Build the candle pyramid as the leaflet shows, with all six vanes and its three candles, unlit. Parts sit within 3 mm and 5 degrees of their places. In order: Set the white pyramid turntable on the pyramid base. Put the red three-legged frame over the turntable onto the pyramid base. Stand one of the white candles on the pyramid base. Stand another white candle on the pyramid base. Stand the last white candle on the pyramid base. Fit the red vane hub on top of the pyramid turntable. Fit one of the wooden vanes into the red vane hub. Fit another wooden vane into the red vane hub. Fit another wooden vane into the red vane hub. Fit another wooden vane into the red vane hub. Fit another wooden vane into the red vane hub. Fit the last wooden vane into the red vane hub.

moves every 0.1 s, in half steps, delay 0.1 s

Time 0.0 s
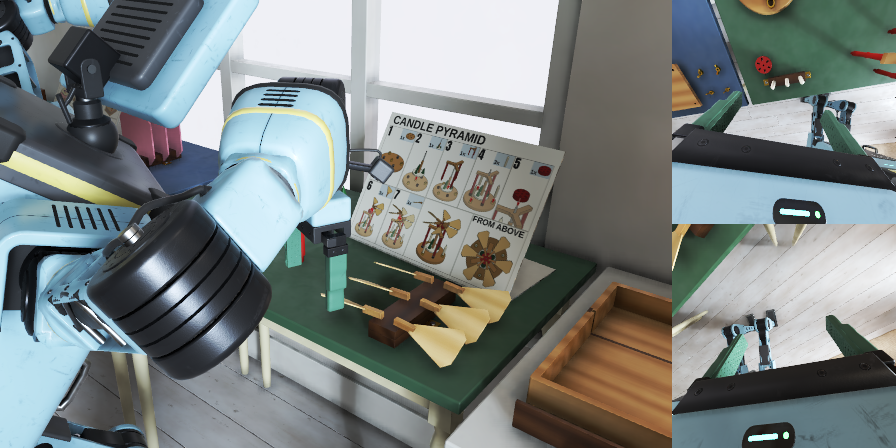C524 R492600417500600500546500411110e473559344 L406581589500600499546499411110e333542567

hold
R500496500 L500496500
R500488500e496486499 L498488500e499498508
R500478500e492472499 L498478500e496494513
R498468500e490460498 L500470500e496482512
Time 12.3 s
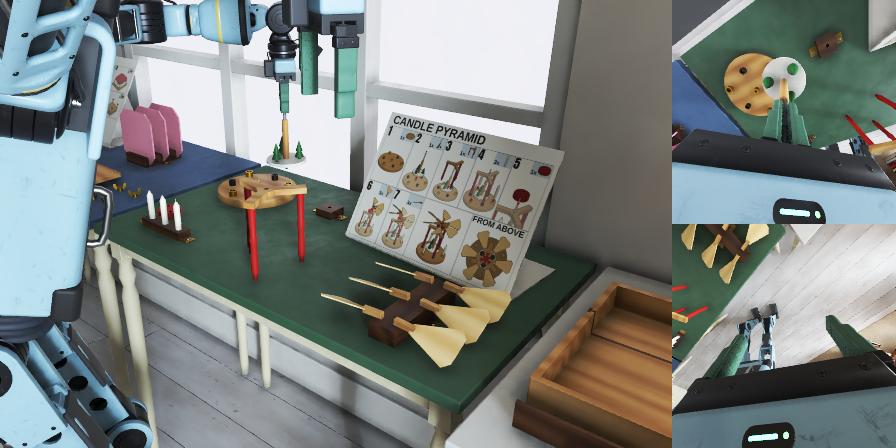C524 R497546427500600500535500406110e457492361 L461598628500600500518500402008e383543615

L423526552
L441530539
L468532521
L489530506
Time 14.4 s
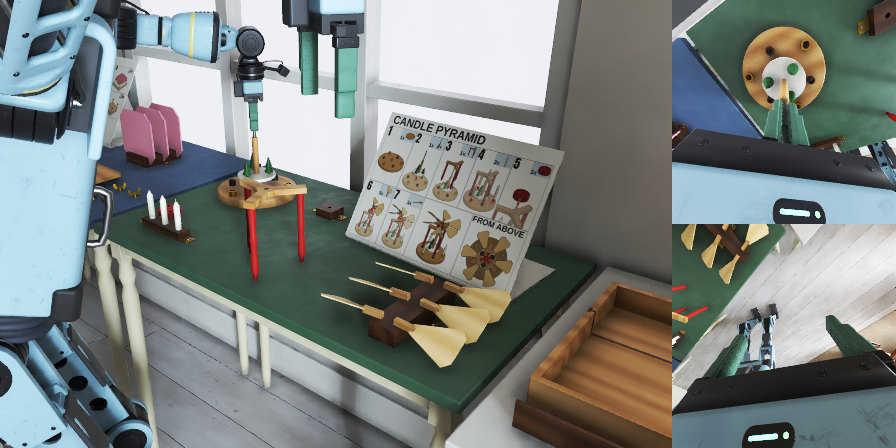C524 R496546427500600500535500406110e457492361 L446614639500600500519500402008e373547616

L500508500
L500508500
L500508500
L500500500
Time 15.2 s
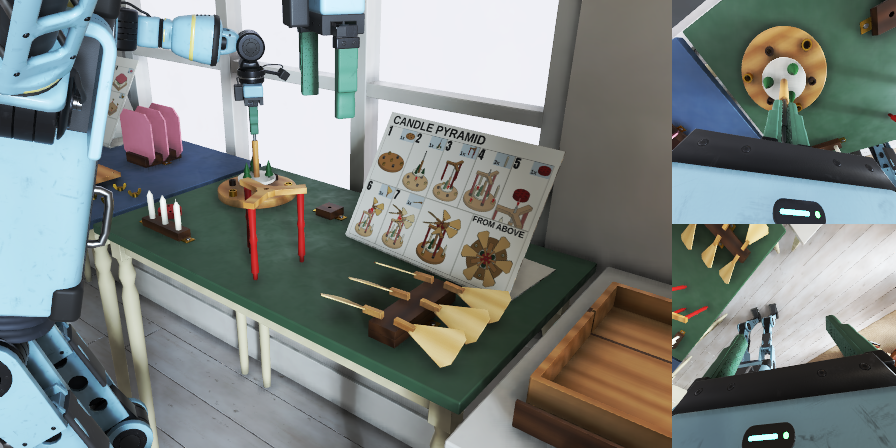C524 R496546427500600500535500406110e457492361 L446616639500600500519500402008e373548616

hold
L500500500500500500519
hold
hold
hold
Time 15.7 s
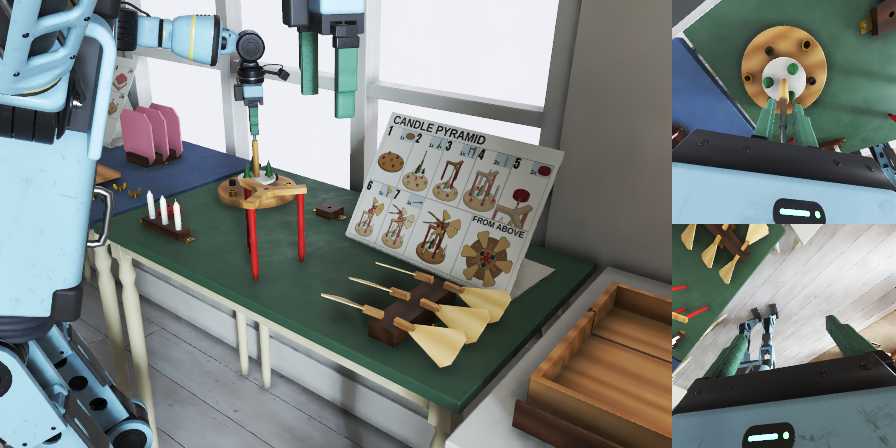C524 R496546427500600500535500406110e457492361 L446616639500600500519500402027e373548616

hold
hold
L500480500
L500460500
L500452500
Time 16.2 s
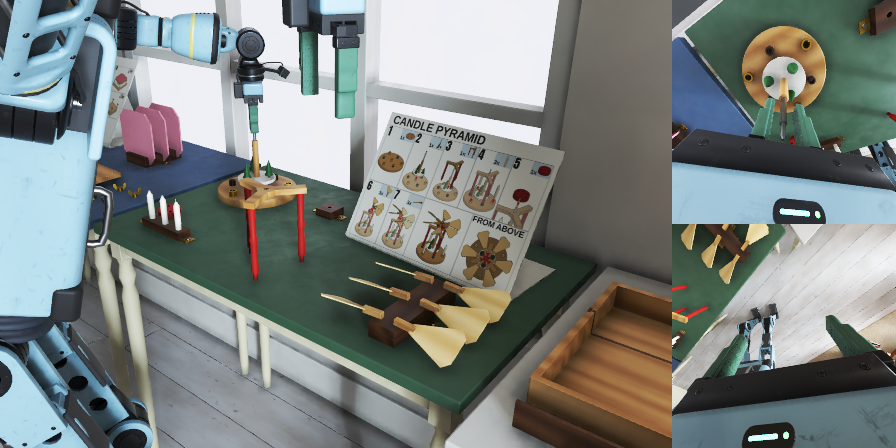C524 R496546427500600500535500406110e457492361 L446612639500600500519500402027e372547616

L498454498
L500454500
L500452500
L500452500
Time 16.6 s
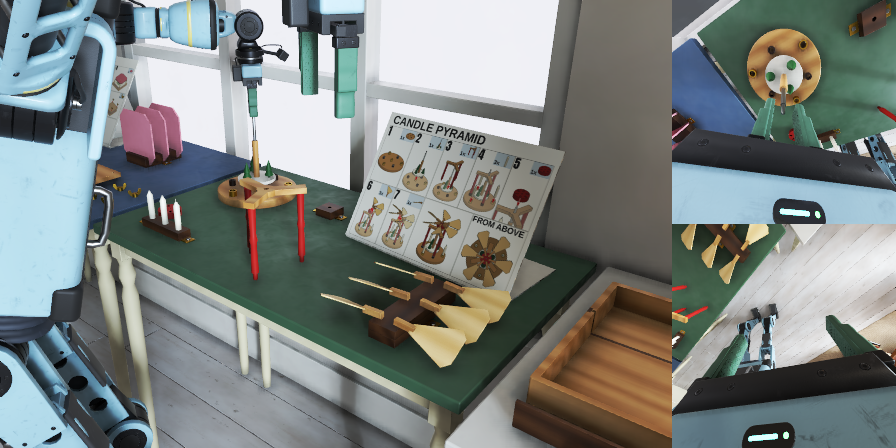C524 R496546427500600500535500406110e457492361 L445601639500600500519500402027e372544616

L501448496500498500519
L508452477
L516462452
L523486423
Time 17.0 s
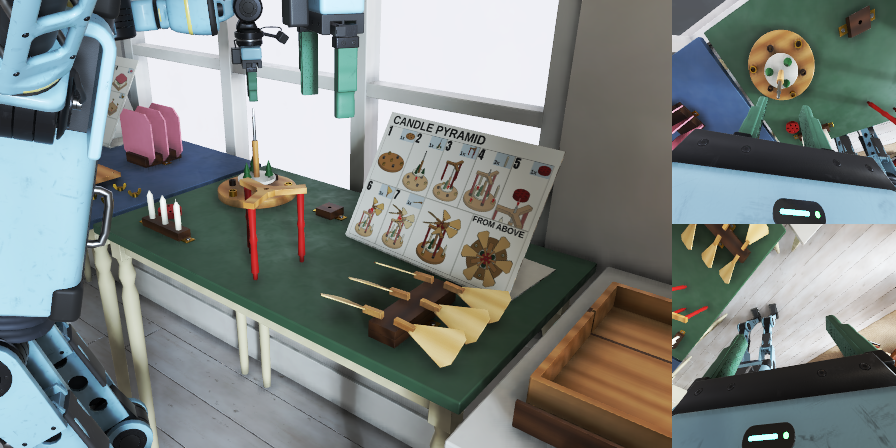C524 R496546427500600500535500406110e457492361 L447591634500600500520500402046e372542616

L529508399e512498500
L532520388
L535522386
L535524386
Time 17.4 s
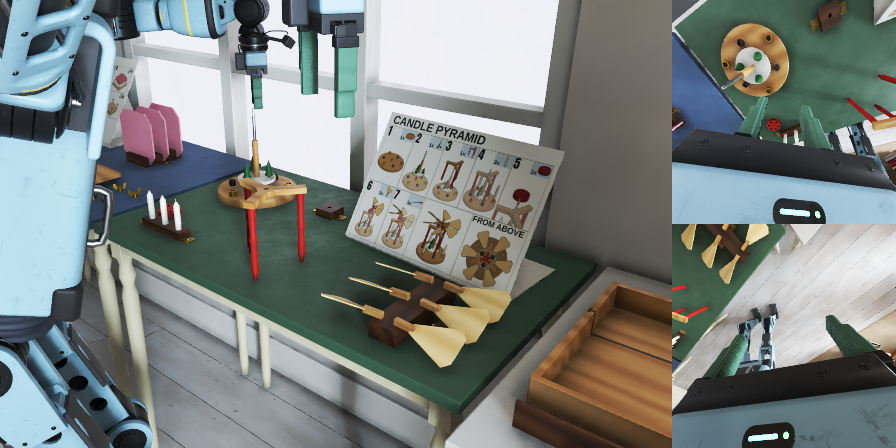C524 R496546427500600500535500406110e457492361 L453594610500600501520501402046e376543616

L535520386
L533522386e554508495
L533522386e560506492
L533520386
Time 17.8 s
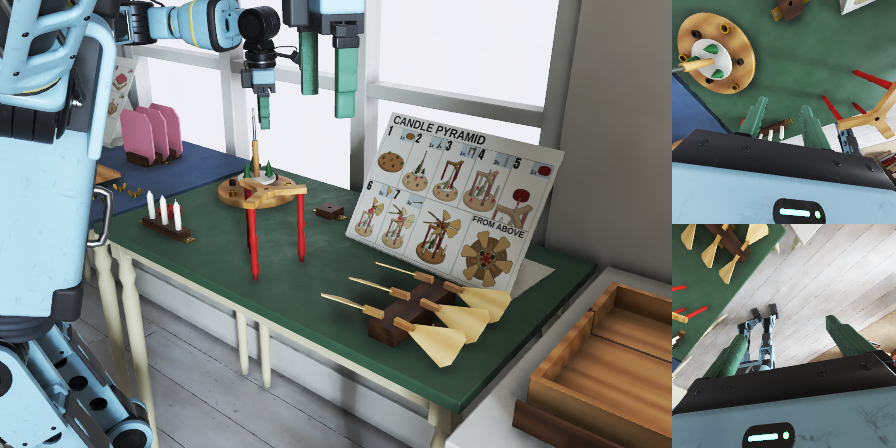C524 R496546427500600500535500406110e457492361 L459599585500600501520501402046e388545614

L533520386
L533522386
L535520386
L532520390e583514463
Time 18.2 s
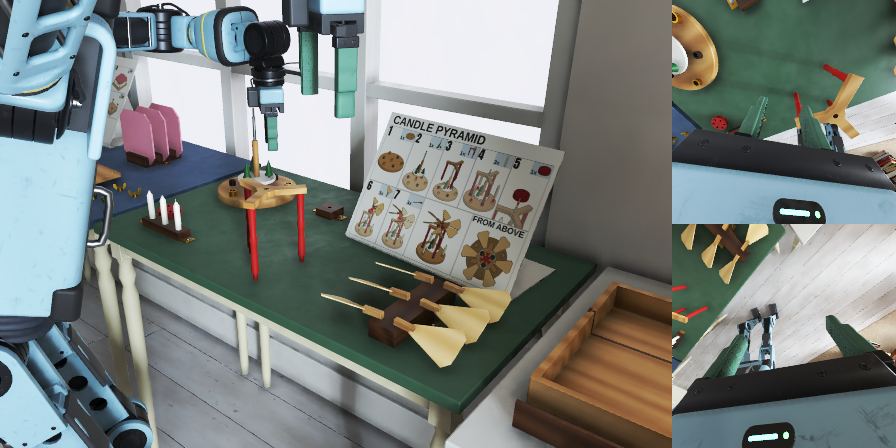C524 R496546427500600500535500406110e457492361 L466604560499600501520501402046e405550608

L529520397e577510460
L524520417
L518522436
L509526467
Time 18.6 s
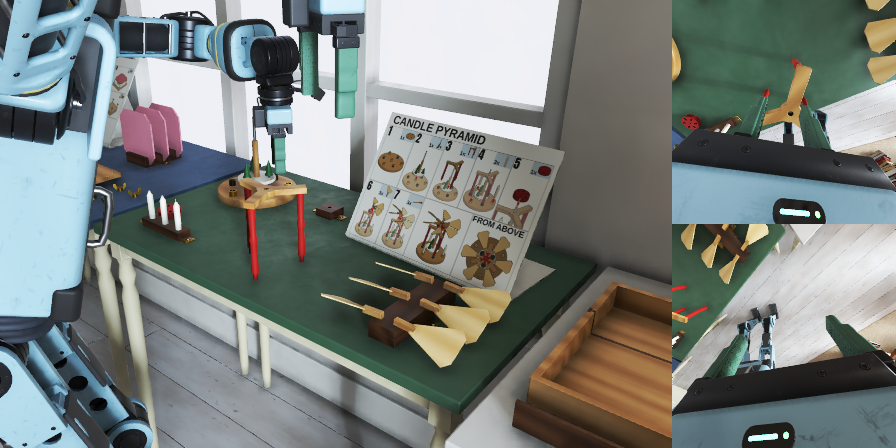C524 R497546427500600500535500406110e457492361 L470608541499600501520501402046e420552599

L504528488
L500522500
L500512500
hold
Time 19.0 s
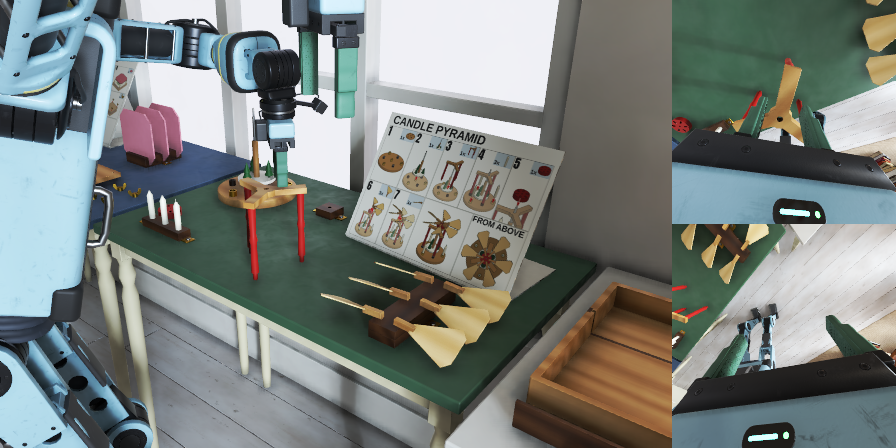C524 R496546427500600500535500406110e457492361 L471613540500600500520500402046e420555598

hold
hold
L500520500500500498495
L500538500
L498540502
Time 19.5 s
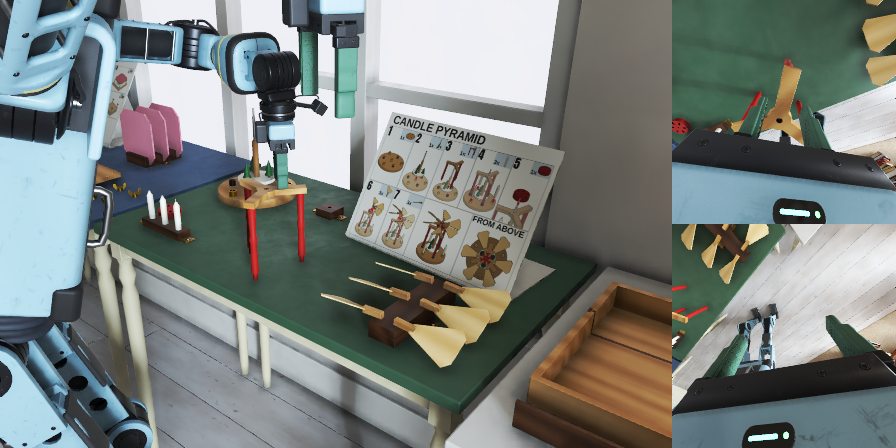C524 R496546427500600500535500406110e457492361 L471616540500600500520500402041e420557598

L500528500498502500500
L500518500
L500508500
L500502500
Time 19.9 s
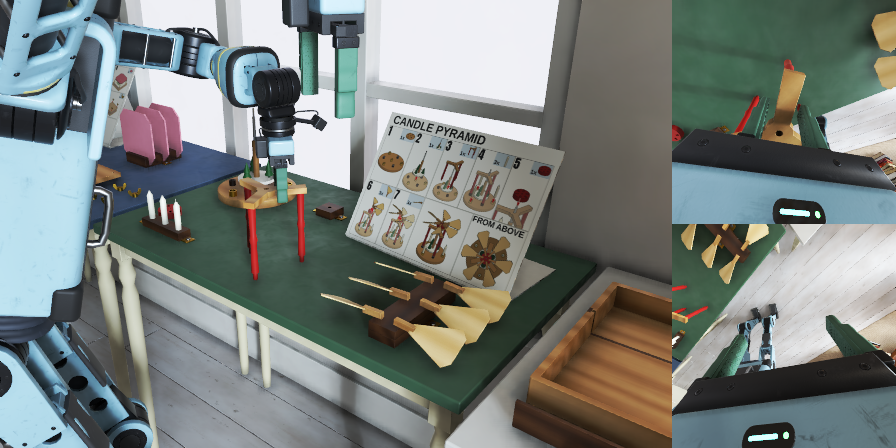C524 R496546427500600500535500406110e457492361 L471621540500600500519499402041e419559598

hold
L500500500500500500460
hold
hold
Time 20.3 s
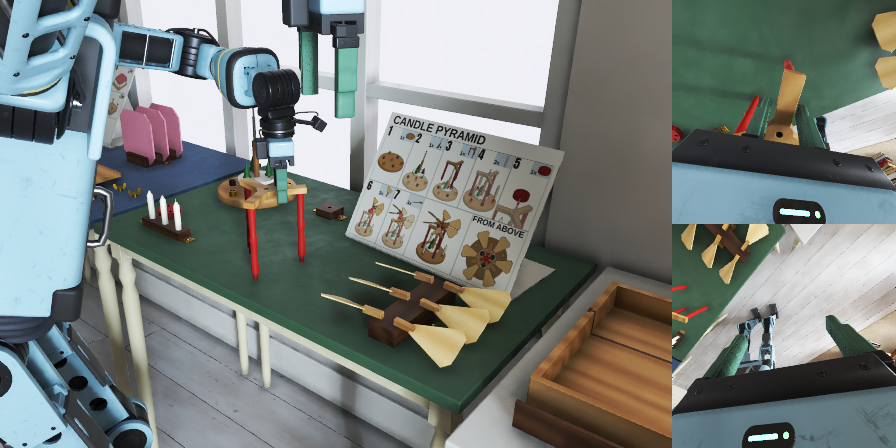C524 R496546427500600500535500406110e457492361 L471621540500600500519499402022e419560598

hold
hold
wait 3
L499484508500498500500
L497468520500494500500
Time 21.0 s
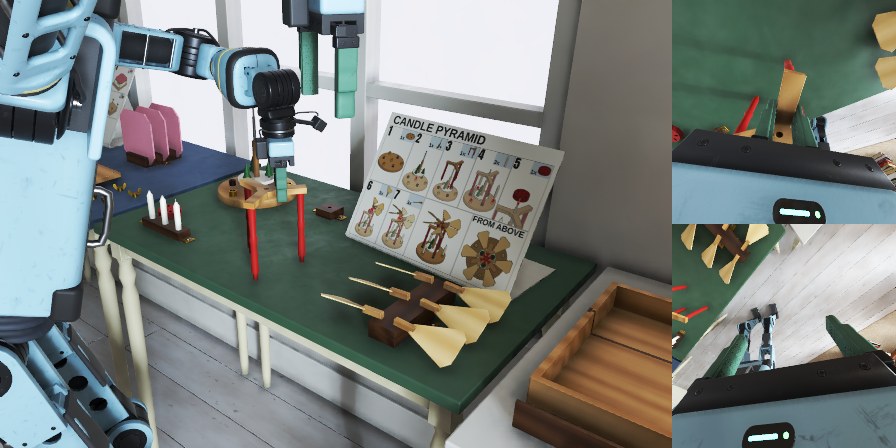C524 R497546427500600500535500406110e457492361 L471620540500600500519500402022e419559598

L493464543500488500500e474472524
L487472567500484500500
L484470589500480500500
L481468602500476500500
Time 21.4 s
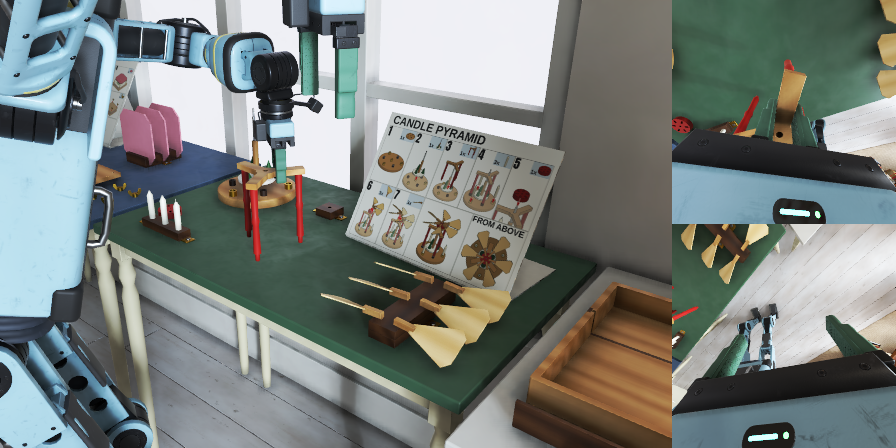C524 R497546427500600500535500406110e457492361 L469613554501600500530499405022e410554605

L480466610500472500500
L480466608500472500500
L480466608500474502500e440474523
L480466608502474502500e445474517
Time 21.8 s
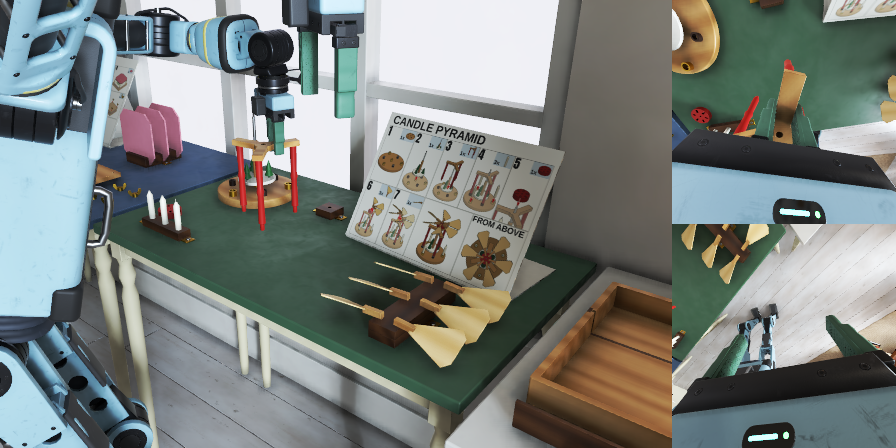C524 R496546427500600500535500406110e457492361 L465606578501600499549499413022e395549612

L480466608502472500500e449478514
L480464608500472500500
L480468608500474500500
L481468602500476500500
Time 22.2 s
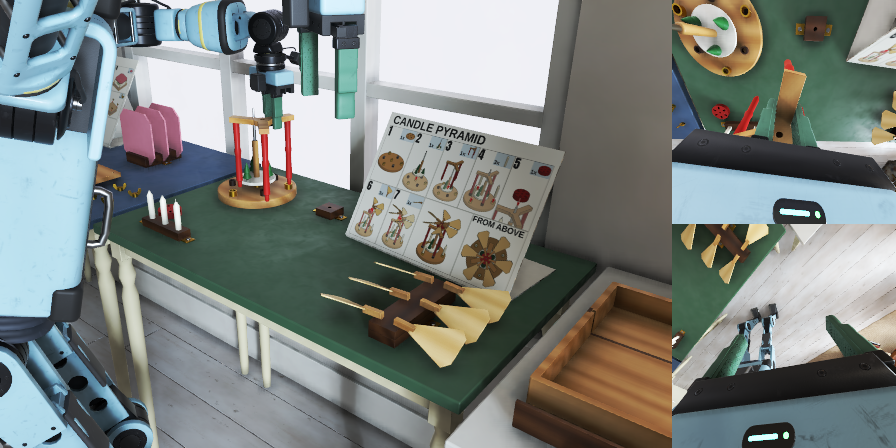C524 R496546427500600500535500406110e457492361 L462598602501600499566499425022e385545615

L483472590502478500500
L488476573502482500500
L491482553502486500500
L495488534500490500500
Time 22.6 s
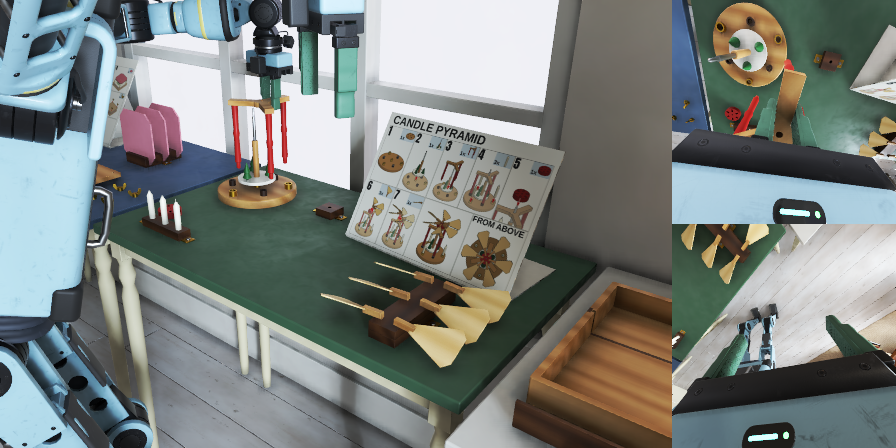C524 R496546427500600500535500406110e457492361 L459593618501600500576499435022e382544615

L497494520
L498496510500498500500
L499498504
hold
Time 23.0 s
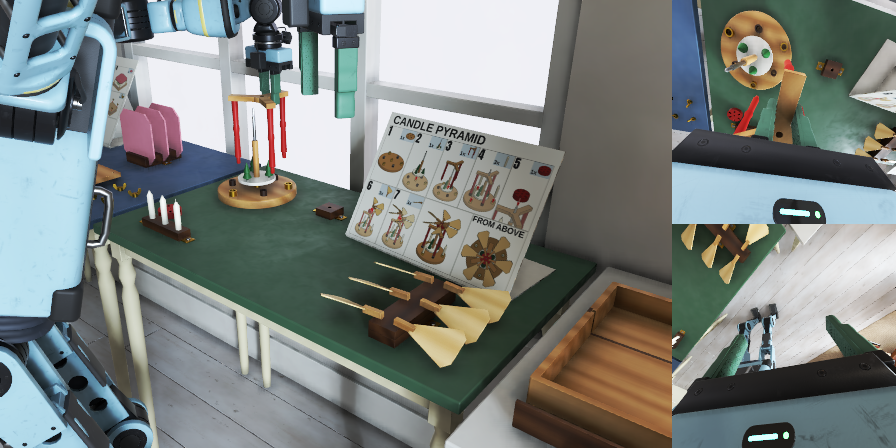C524 R496546427500600500535500406110e457492361 L459592621501600500578499437022e382543615

hold
L493502515
L487504532
L480504547
L474506559e486494502
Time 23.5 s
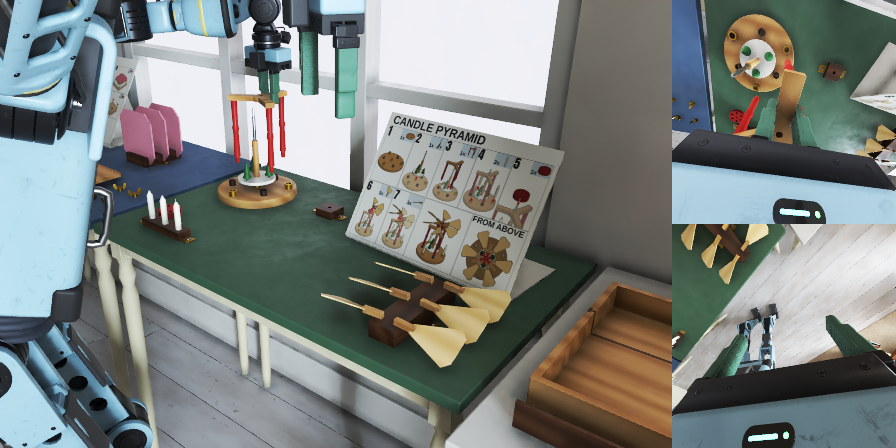C524 R497546427500600500535500406110e457492361 L457593626501600500578499437022e380544615

L471506566e488494502
L473508567500502500500e492498501
L477518557
L483526542
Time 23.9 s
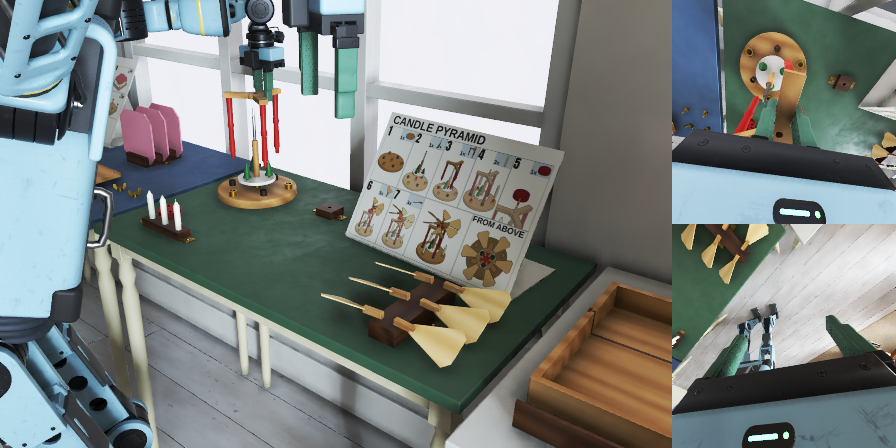C524 R496546427500600500535500406110e457493361 L452595640501600499577499436022e378543616

L491526521
L497520506
L500512500
L500508500
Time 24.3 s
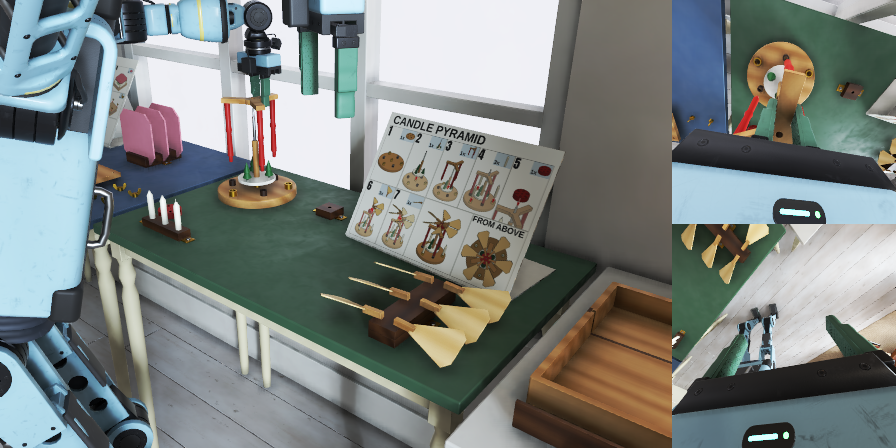C524 R496546427500600500535500406110e457493361 L450600644501600500577499436022e378545616

hold
hold
hold
L500500500
L500504502
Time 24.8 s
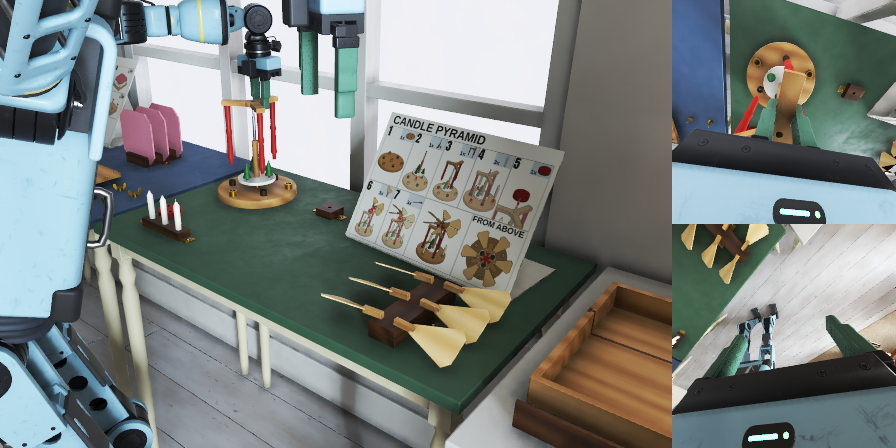C524 R496546427500600500535500406110e457493361 L450601644501600500577499436022e378545616

L500508502
L500508502
L500508500
L500508500
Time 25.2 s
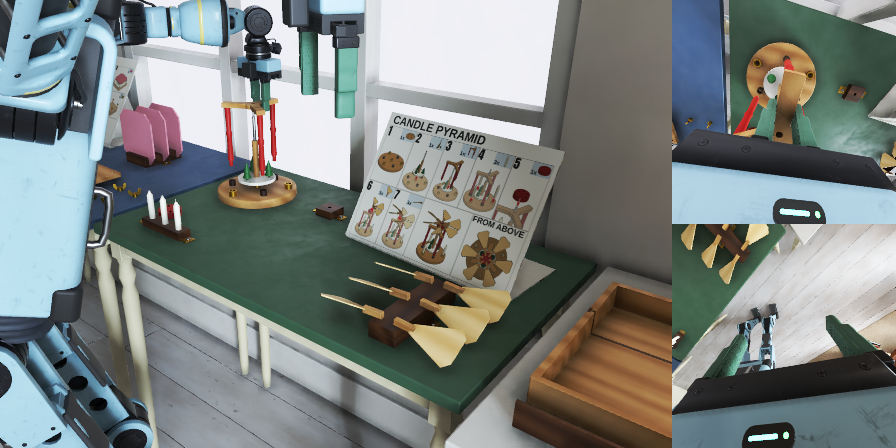C524 R496546427500600500535500406110e457493361 L450603645501600500577499436022e378545616

L500510500
L500510500
L500510500
L500508500
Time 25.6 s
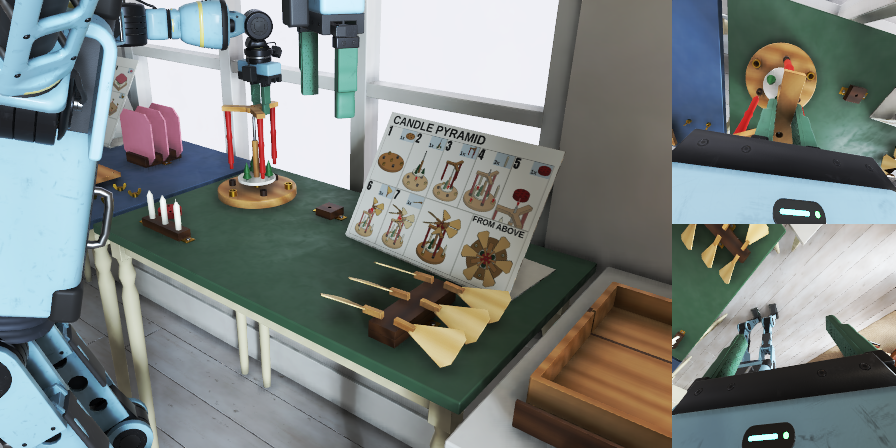C524 R496546427500600500535500406110e457493361 L450605645501600500577499436022e378546616

L500508498
L500508498
L500508500
hold
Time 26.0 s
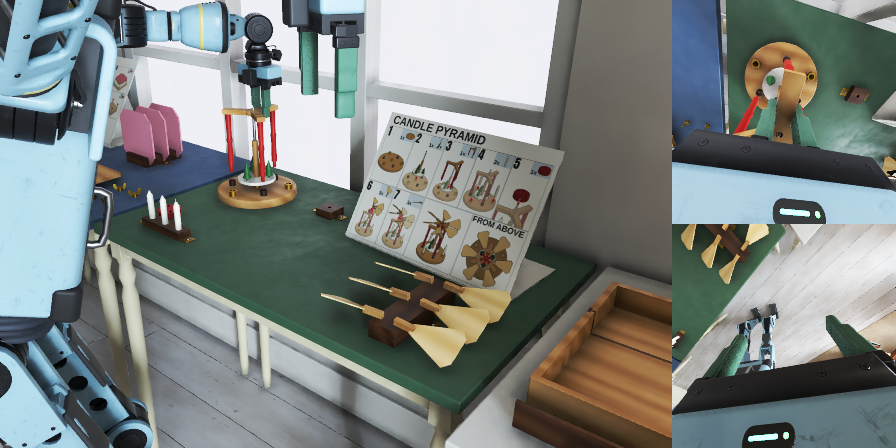C524 R496546427500600500535500406110e457493361 L450607645501600500577499436022e378547616

hold
hold
L500498498500498500500
L500500498502498500500
L498504500
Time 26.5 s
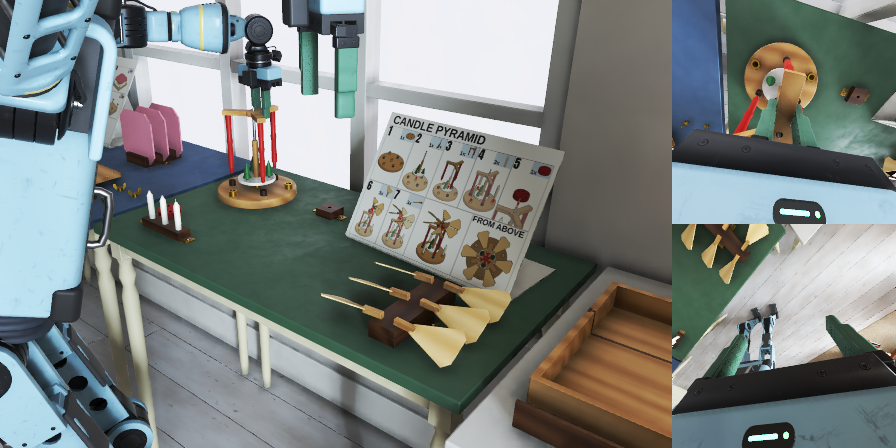C524 R496546427500600500535500406110e457493361 L450607645501600500578499437022e378547616

L498508500
L500510500
L500500500
hold
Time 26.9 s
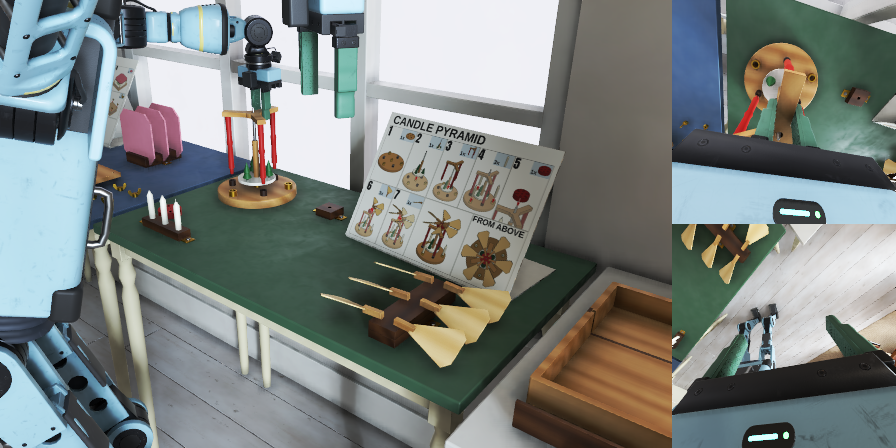C524 R496546427500600500535500406110e457493361 L450608644501600501578500437022e378547616

hold
hold
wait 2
L500498500
L500492500
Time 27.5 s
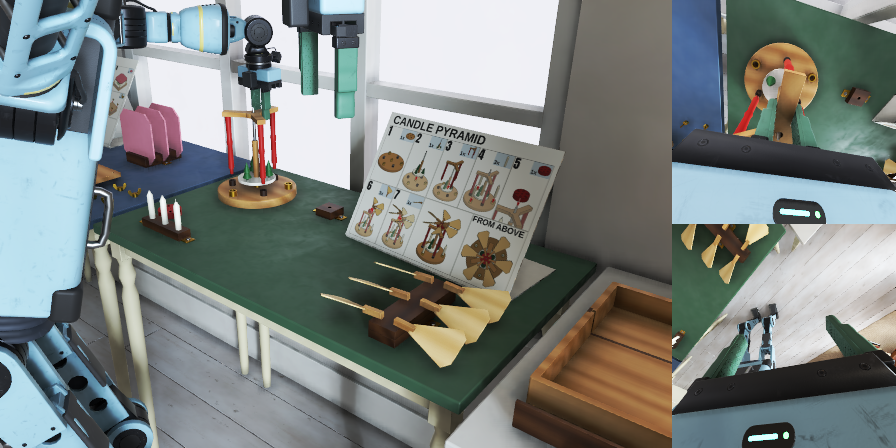C524 R496546427500600500535500406110e457493361 L450608645501600501578500437022e378547616

L500486500
hold
L500498500
hold
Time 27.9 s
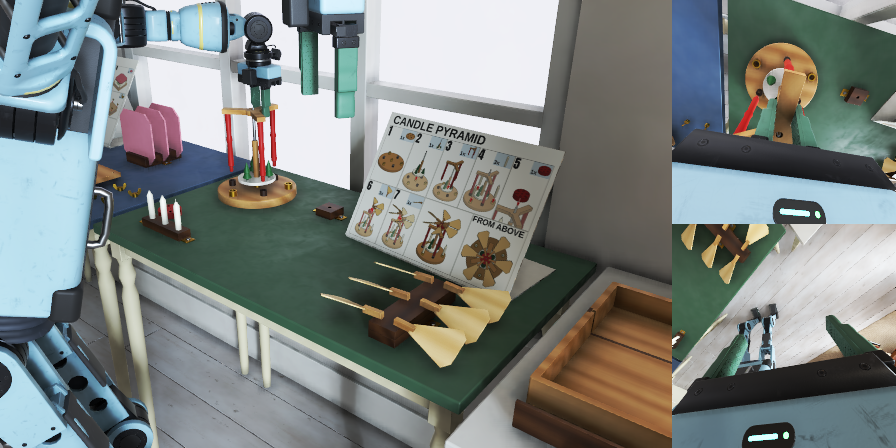C524 R496546427500600500535500406110e457493361 L450606645501600501578500437022e378546616

hold
hold
L500502500
L500506500
L500508502
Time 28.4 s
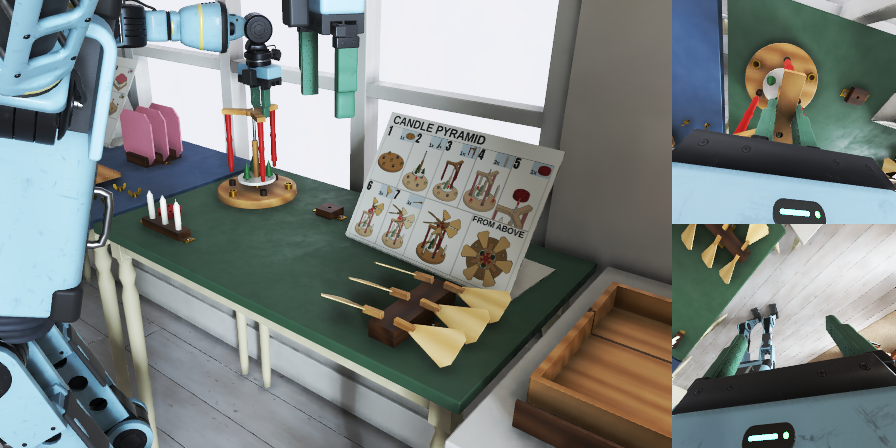C524 R496546427500600500535500406110e457493361 L450607645501600501578500437022e378547616

L500510502
L500510500
L500510498
L500510498
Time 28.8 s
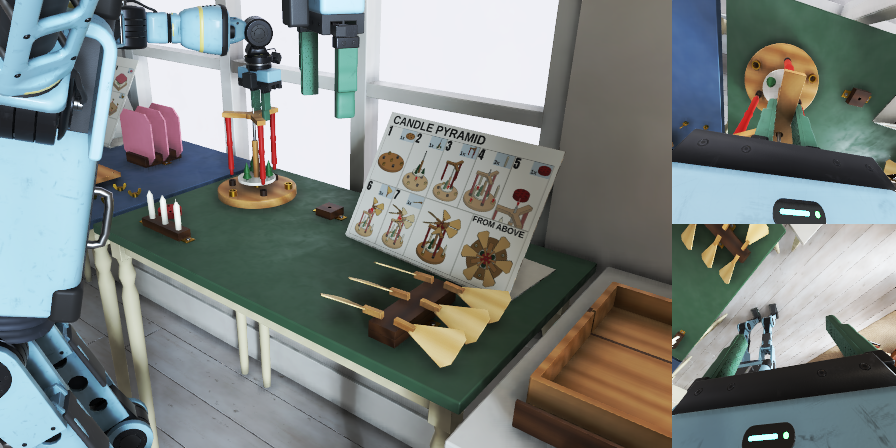C524 R496546427500600500535500406110e457493361 L450609645501600501578500437022e378547615

L500510500
L500510500
L500510500
L500510500
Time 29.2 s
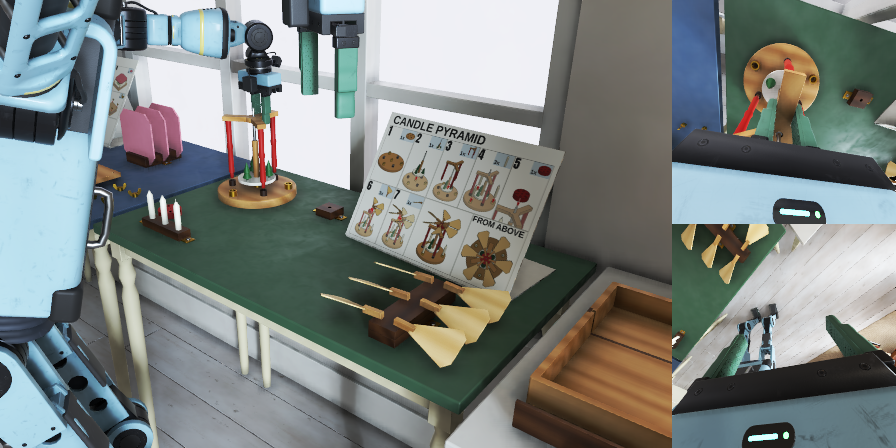C524 R496546427500600500535500406110e457493361 L450611645501600501578500437022e379548615

L500510500
L500510500
L500510500
L500510500
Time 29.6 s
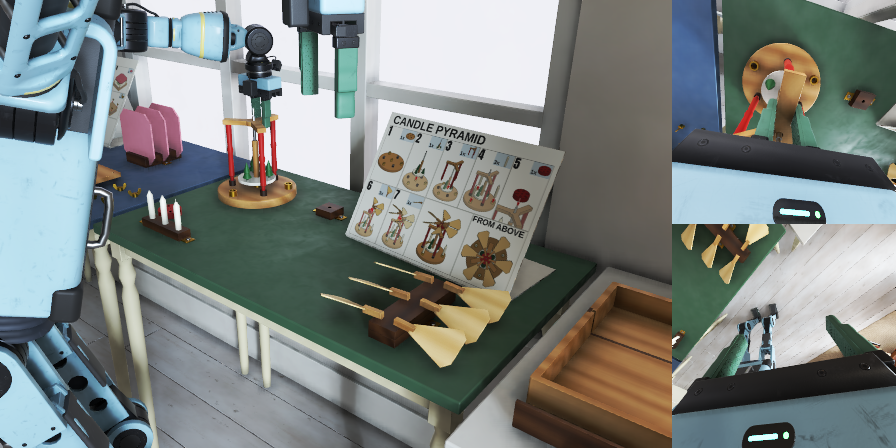C524 R496546427500600500535500406110e457493361 L450614645501600501578500437022e379549615

L500510500
L500510500
L500510500
L500508500
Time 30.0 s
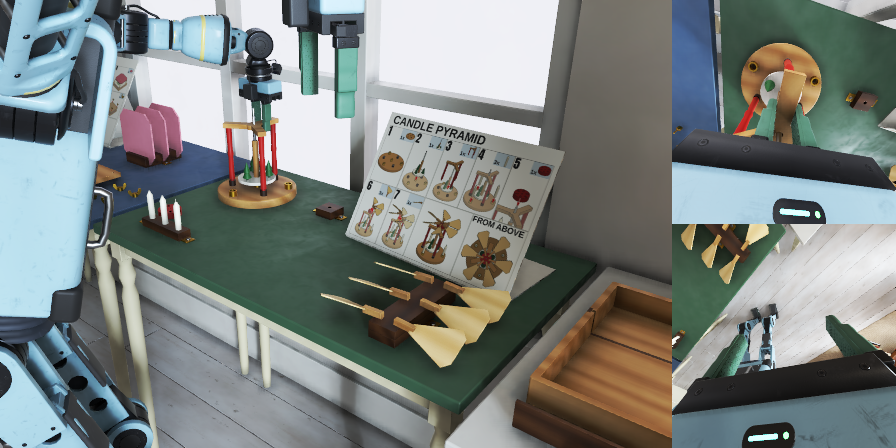C524 R496546427500600500535500406110e457493361 L450616645501600501578500437022e379550615

L500498500
hold
hold
hold
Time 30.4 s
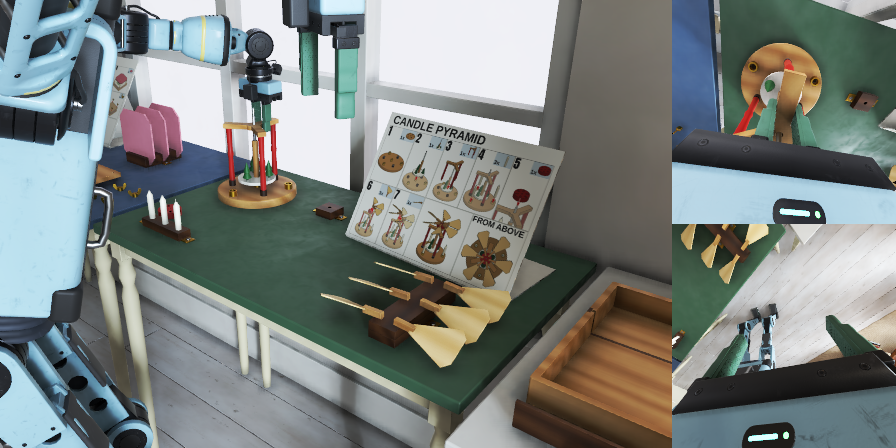C524 R497546427500600500535500406110e457493361 L450616645501600501578500437022e379550615

hold
hold
L500500500500500500517
hold
hold
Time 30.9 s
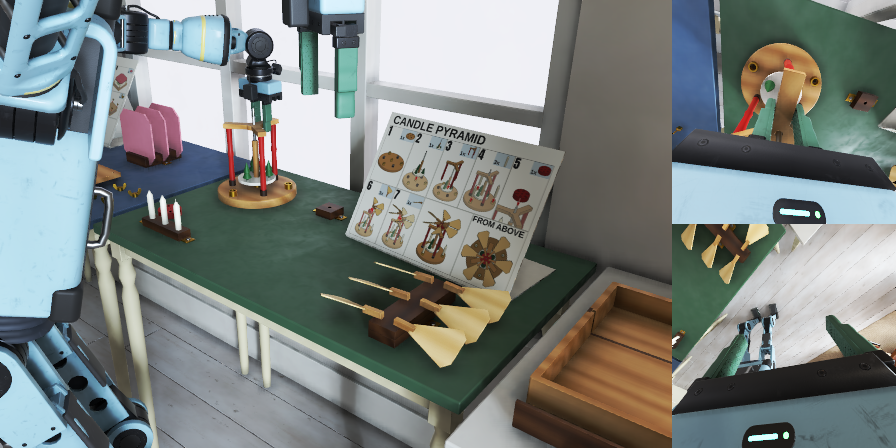C524 R496546427500600500535500406110e457493361 L450616645501600501578500437039e379550615

hold
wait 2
L500480500
L500460498
L500452498
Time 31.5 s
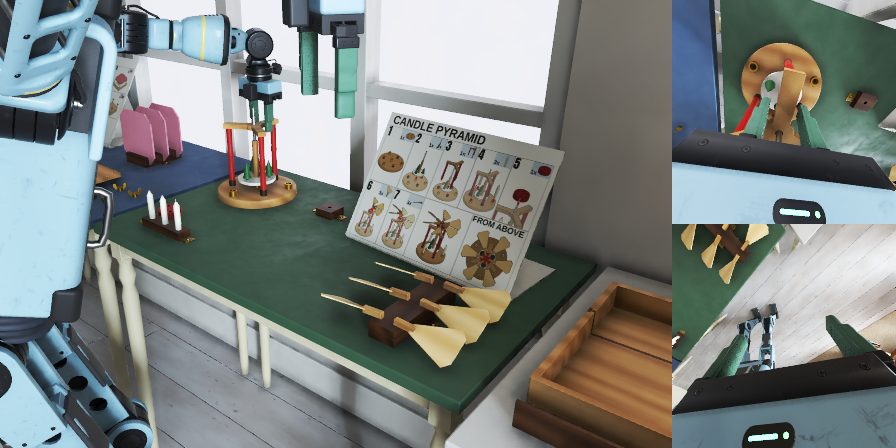C524 R497546427500600500535500406110e457493361 L450613645501600501578500437039e378548615

L500454500
L500454502
L500452500
L500446500
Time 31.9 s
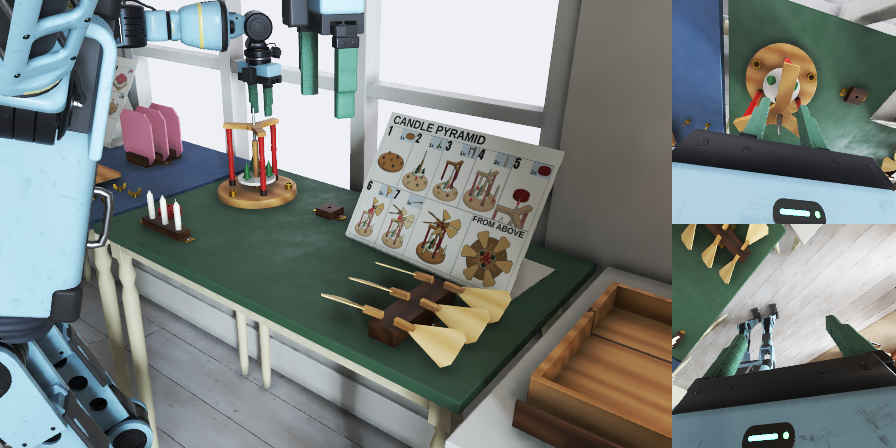C524 R496546427500600500535500406110e457493361 L450602645501600501578500437039e378546616

L497442495500506500494
L480456474502528498500
L464476450505552497500
L450496431505570495500
